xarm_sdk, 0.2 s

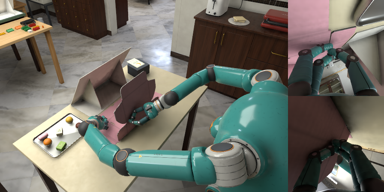R 561 80 79, 56 67 -49, -83 45 -33, 0, tips 0 0 142, 12 -2 144, -12 -2 144. L 728 131 27, 38 -72 -58, 91 16 39, 0, tips 0 -12 136, 12 -15 141, -12 6 141. Base. Camera 49 659 897, 46 -61 -64, -80 -60 1
right.set_servo_cartesian([560.8, 80.3, 79.0, -146.1, 53.8, -89.9])
right.set_gripper_position(0)
right.move_thumb(0.0, 0.3, 142.0)
right.move_index(11.5, -1.9, 144.0)
right.move_middle(-11.5, -2.0, 144.0)
left.set_servo_cartesian([728.0, 131.2, 27.1, 146.0, 45.4, 74.6])
left.set_gripper_position(0)
left.move_thumb(0.0, -11.8, 136.4)
left.move_index(11.5, -15.3, 141.4)
left.move_middle(-11.5, 6.3, 141.4)
base.move(0.0, 0.0, 0.0)

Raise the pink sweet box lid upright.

right.set_servo_cartesian([573.6, 85.2, 75.4, -148.2, 46.6, -89.9])
right.move_thumb(0.0, 15.3, 132.0)
right.move_index(11.5, -13.5, 137.5)
right.move_middle(-11.5, -13.6, 137.4)
left.set_servo_cartesian([727.5, 134.7, 11.6, 145.8, 44.6, 74.3])
left.move_thumb(0.0, -22.2, 129.0)
left.move_index(11.5, -15.8, 142.6)
left.move_middle(-11.5, 19.5, 132.4)
base.move(0.0, -0.1, 0.0)
